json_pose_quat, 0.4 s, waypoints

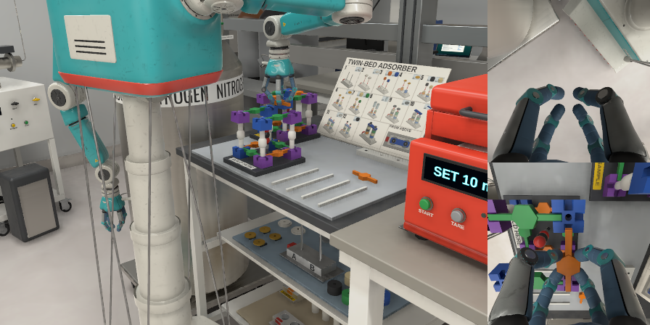R 379 -176 1053, 1 0 -100, 51 -86 0, 25, tips 0 -19 122, 19 0 122, 0 19 122, -19 0 122. L 82 341 592, 0 0 -100, 0 -100 0, 20, tips 0 17 123, 17 0 123, 0 -17 123, -17 0 123. Base. Camera -755 -1005 1361, 71 62 -34, 64 -76 -4
{"right": {"position": [0.379, -0.176, 1.053], "rotation": [0.000, -0.964, -0.265, -0.003], "gripper": 0.025, "thumb": [0.000, -0.019, 0.122], "index": [0.019, 0.000, 0.122], "middle": [0.000, 0.019, 0.122], "ring": [-0.019, 0.000, 0.122]}, "left": {"position": [0.082, 0.341, 0.592], "rotation": [0.000, -1.000, 0.000, 0.001], "gripper": 0.020, "thumb": [0.000, 0.017, 0.123], "index": [0.017, 0.000, 0.123], "middle": [0.000, -0.017, 0.123], "ring": [-0.017, 0.000, 0.123]}, "base": [0.000, 0.000, 0.000]}

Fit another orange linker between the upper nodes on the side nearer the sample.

{"right": {"position": [0.379, -0.176, 1.039], "rotation": [-0.004, -0.964, -0.267, -0.008], "gripper": 0.010, "thumb": [0.000, -0.003, 0.113], "index": [-0.008, 0.000, 0.105], "middle": [0.000, -0.007, 0.106], "ring": [0.008, 0.000, 0.105]}, "left": {"middle": [0.000, -0.016, 0.123]}, "base": [-0.001, 0.000, 0.000]}
